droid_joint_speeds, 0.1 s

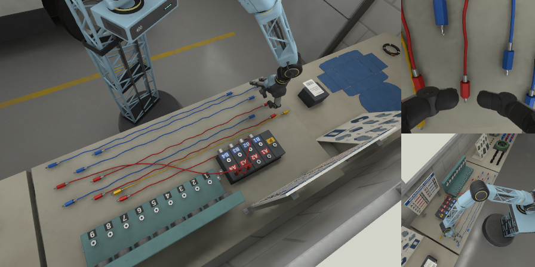R joints 3 64 22 83 -25 39 -119, 798 174 58, -4 8 -100, -84 54 7, 22, tips 0 -24 158, 30 125 157, 0 22 160, -30 125 157. Torso joints 724. Base. Camera 796 -588 907, -19 40 -89, 84 54 6

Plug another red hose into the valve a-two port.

[-0.03, 0.17, -0.04, -0.09, -0.04, -0.09, 0.01, 0.85, 0.000, 0.000, 0.000, 0.000, 0.000, 0.000, 0.000, 0.000, 0.000, 0.000, 0.000, 0.000, 0.000, 0.000, 0.000, 0.00]
